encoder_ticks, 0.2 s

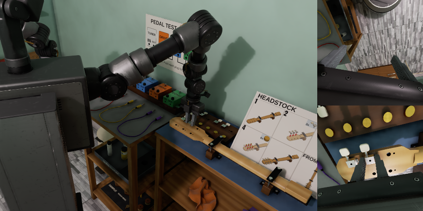R joints 2 119 -64 114 -25 8 -16, 186 -655 82, 0 0 -100, -90 -44 0, 24. L joints 129 -14 -128 98 -37 32 -156, 454 -52 211, 0 0 -100, 0 100 0, 110. Torso joints 777. Base. Camera -745 -138 829, 79 -30 -53, -33 -94 3
2071,3403,1321,3346,1767,2133,1867,24,3520,1886,591,3163,1627,2410,276,110,777,0,0,2048

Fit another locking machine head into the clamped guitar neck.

2070,3402,1322,3344,1766,2135,1866,32,3520,1886,591,3163,1627,2410,276,110,777,0,0,2048
